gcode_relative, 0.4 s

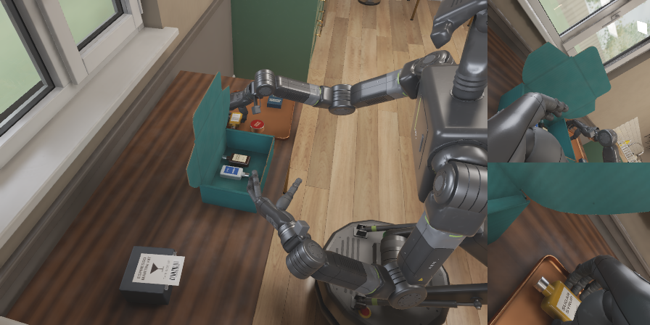R 688 -233 741, 7 -20 -98, 99 13 5, 41, tips 15 17 125, 21 73 126, 4 72 126, -13 72 122, -27 73 110. L 459 173 907, 1 -99 13, -100 0 3, 96, tips 15 12 123, 21 -106 124, 4 -106 125, -13 -107 122, -28 -104 102. Base. Camera 387 760 1590, 18 -66 -73, -97 -25 -2

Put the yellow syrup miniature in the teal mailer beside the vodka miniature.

T1 G91 G1 X-2.1 Y4.5 Z33.8 A0.0 B0.0 C0.0 S24.6
T1 M100 (thumb) 0.3 13.8 -2.3
T1 M100 (index) 0.1 -8.3 -1.4
T1 M100 (middle) -0.1 -5.6 -0.5
T1 M100 (ring) -0.1 -1.2 -0.9
T1 M100 (little) -0.1 -2.7 0.0
